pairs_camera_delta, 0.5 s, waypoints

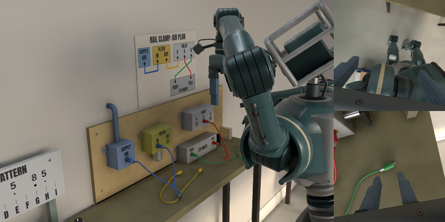R 407 124 1759, -23 85 47, 65 -23 72, 31. L 167 -42 965, 3 96 27, 64 -23 73, 110. Base. Camera 677, -3 -96 -27

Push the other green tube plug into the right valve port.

R: position x=+3 y=+6 z=+4 rotation rx=+0.2 ry=+3.4 rz=+0.9 | L: position x=+0 y=+0 z=+0 | base forward=+0 left=+0 turn_left=+0.0
